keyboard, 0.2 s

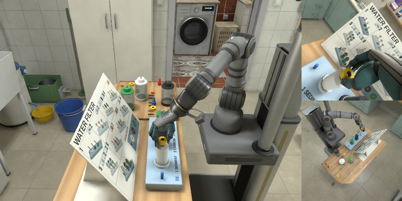R 39 532 575, 0 100 0, -99 0 -12, 23, tips 14 21 104, 20 56 106, 6 56 105. Base. Camera 684, 0 55 84, 100 0 0

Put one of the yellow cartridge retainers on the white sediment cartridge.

> f6 x15
